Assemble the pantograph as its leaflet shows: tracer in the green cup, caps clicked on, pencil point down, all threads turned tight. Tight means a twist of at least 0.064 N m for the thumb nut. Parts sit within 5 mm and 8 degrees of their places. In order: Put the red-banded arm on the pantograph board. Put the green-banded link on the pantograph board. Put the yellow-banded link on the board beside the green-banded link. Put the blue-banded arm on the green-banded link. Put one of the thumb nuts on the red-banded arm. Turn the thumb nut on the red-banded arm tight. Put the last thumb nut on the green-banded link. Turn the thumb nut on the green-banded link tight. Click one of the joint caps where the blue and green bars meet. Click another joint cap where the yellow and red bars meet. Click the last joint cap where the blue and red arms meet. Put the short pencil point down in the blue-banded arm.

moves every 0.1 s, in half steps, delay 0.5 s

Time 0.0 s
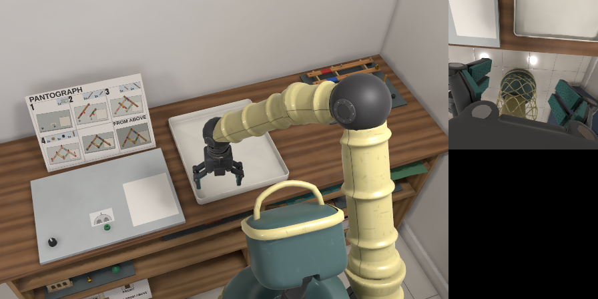C551 R504809470500600500599500511112e573668418

hold
B501500498
B503500492
B506500483
B510500475
B513500468
R501500502 B515499460
R503500500 B518499452
B521499447
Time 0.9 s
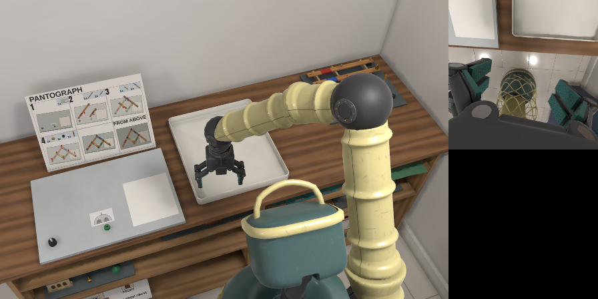C551 R507809472500600500600500509112e575668418

B523499441
B526498435
B528498430
R503500500 B529498427
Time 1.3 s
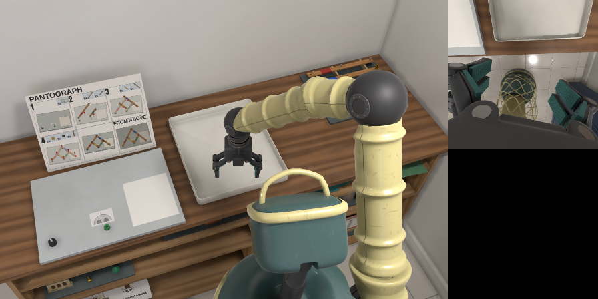C551 R524809482500600500600500497112e585668420

B530498424
B531498421
B531497419
B531497418
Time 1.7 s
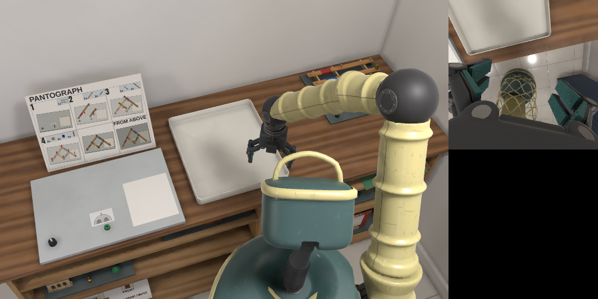C551 R554809493500600500597500477112e602668421

B532497421
B532497422
B531498423
B529498426
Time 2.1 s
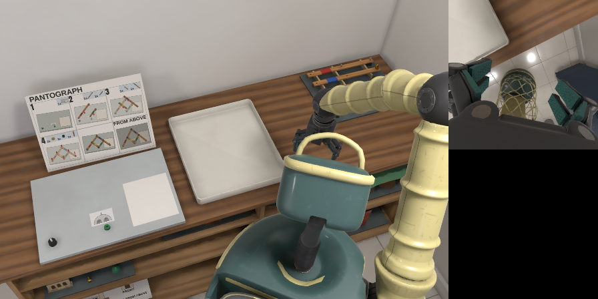C551 R588809499500600500590500457112e617668419

B528498428
R499498498 B526498432
B524498437
B522498443
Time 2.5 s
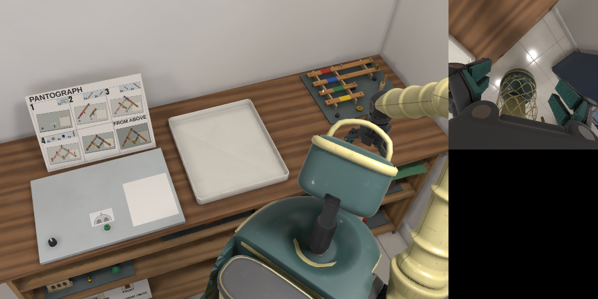C551 R633809496500600500575500434112e641668409

B520498450
B518499457
R498500501 B515499464
R497500502 B511499470
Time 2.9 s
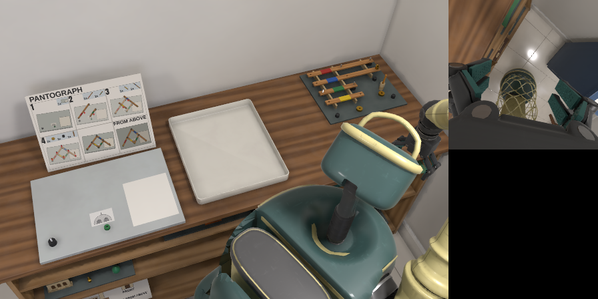C551 R662809486500600500561500421112e652668401

B508499478
B505499486
R497500502
R497500502 B500499501
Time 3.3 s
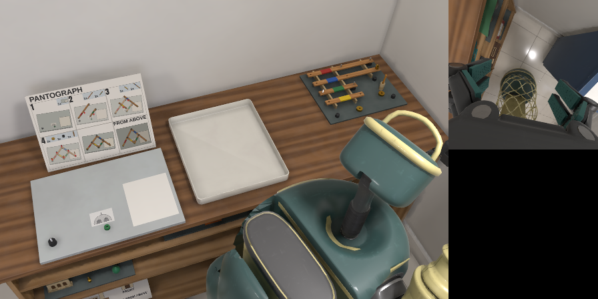C551 R685809474500600500548500412112e663668390

R498498501 B501499509
B501499517
B502499526
B503499533
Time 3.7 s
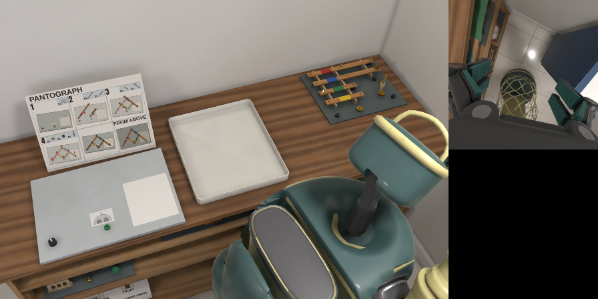C551 R691809470500600500544500410112e665668387

R498500501 B503499540
R498500501 B504499547
B505499553
R500500503 B505499559
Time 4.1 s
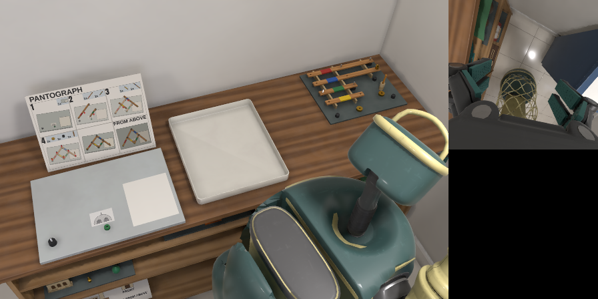C551 R688809475500600500547500412112e665668390

B505499565
B506500569
R497500500 B507500573
R498500501 B507500577
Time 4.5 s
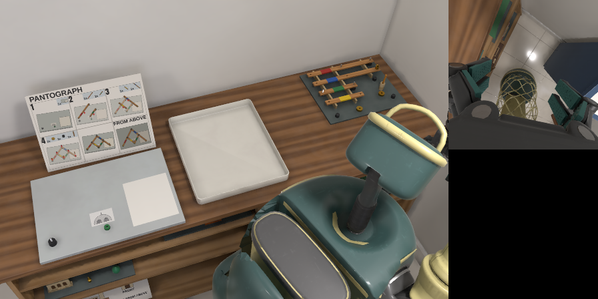C551 R675809492500600500560500420112e665668406

B507500581
B507500583
B508500584
B508500585
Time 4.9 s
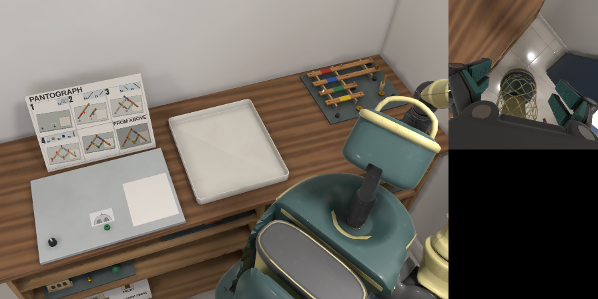C551 R654809512500600500575500434112e662668426

B508500586
B508500585
B508499583
B507499581
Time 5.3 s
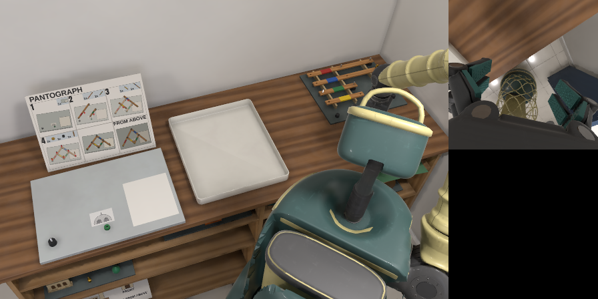C551 R627809528500600500587500451112e655668442

B507499579
B507499575
B507499571
B507499566
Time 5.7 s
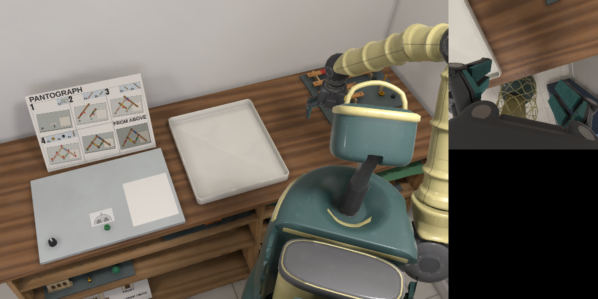C551 R593809538500600499597500475112e641668463

B506499561
B505499555
R502500499 B505499548
B504499541
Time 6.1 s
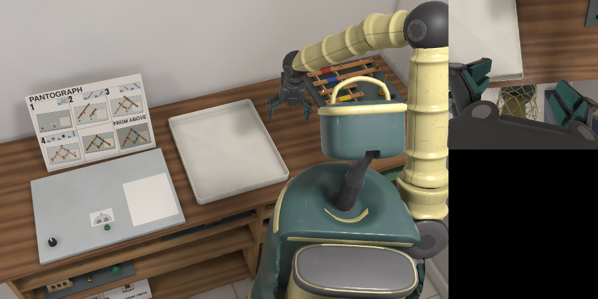C551 R557809540500600500600500500112e620668481

B504499534
R502498499 B503499525
B502499518
R503500500 B502499509
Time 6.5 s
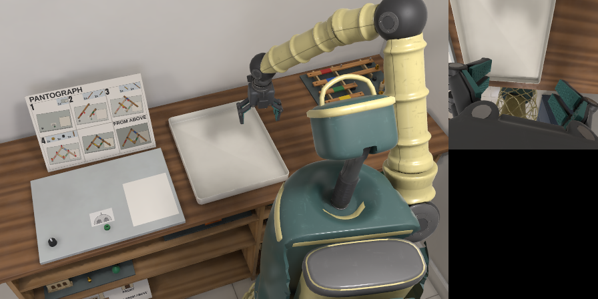C551 R534809536500600500599500516112e606668488

hold
hold
hold
hold
